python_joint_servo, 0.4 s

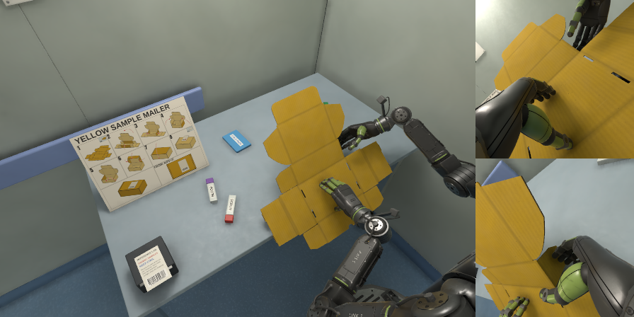R joints 43 22 -14 73 72 -78 50, 594 -130 881, -18 92 -33, 87 0 -49, 61, tips 15 8 125, 21 84 125, 4 85 125, -12 87 122, -27 89 109. L joints 24 20 -64 116 -35 -73 61, 472 14 802, 61 0 -79, -79 14 -60, 87, tips 15 4 125, 21 -98 126, 4 -98 125, -13 -99 122, -28 -98 106. Torso joints 341. Base. Camera 122 569 1687, 59 -30 -75, -50 -87 -5
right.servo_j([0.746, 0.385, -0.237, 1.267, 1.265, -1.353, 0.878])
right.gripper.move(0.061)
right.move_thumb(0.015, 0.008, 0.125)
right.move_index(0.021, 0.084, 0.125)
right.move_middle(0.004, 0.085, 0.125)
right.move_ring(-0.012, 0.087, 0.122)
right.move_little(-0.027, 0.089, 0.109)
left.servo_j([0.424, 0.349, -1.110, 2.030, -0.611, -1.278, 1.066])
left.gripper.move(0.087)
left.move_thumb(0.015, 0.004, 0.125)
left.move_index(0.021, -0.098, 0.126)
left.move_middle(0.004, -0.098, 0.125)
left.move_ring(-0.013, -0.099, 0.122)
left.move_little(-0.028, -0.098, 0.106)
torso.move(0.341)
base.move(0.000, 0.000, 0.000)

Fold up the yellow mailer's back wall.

right.servo_j([0.847, 0.325, -0.258, 1.064, 1.332, -1.431, 0.813])
right.gripper.move(0.062)
right.move_index(0.021, 0.086, 0.125)
right.move_ring(-0.012, 0.086, 0.122)
right.move_little(-0.027, 0.088, 0.109)
left.servo_j([0.422, 0.356, -1.113, 1.998, -0.625, -1.249, 1.088])
left.gripper.move(0.084)
left.move_thumb(0.015, 0.000, 0.125)
left.move_index(0.021, -0.098, 0.125)
left.move_middle(0.005, -0.099, 0.125)
left.move_ring(-0.012, -0.099, 0.122)
left.move_little(-0.028, -0.099, 0.106)
